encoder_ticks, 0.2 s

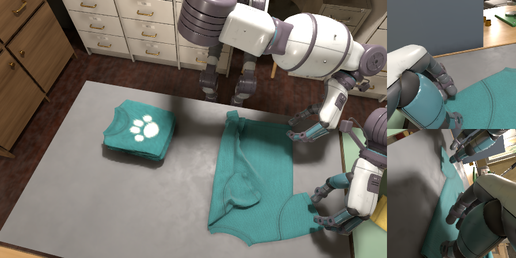R joints 135 -11 -104 94 -120 116 -91, 635 223 50, 10 -60 -79, 99 1 12, 32, tips 21 32 153, 30 84 155, 6 84 154. L joints 139 61 -115 102 61 -33 75, 868 283 51, 18 -38 -91, -98 -14 -14, 33, tips 21 -32 153, 30 -85 155, 5 -84 155. Torso joints 279. Base. Camera 1061 -13 694, -49 -10 -87, -19 98 0
3581,1919,860,3117,680,3362,1010,32,21,32,153,30,84,155,6,84,154,3635,2741,744,3207,2737,1678,2900,33,21,-32,153,30,-85,155,5,-84,155,279,0,0,2048

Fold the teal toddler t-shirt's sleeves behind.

3573,1921,859,3119,679,3353,1014,32,22,32,153,30,84,155,6,84,154,3621,2739,747,3205,2721,1684,2910,32,21,-31,153,30,-85,155,5,-84,155,279,0,0,2048
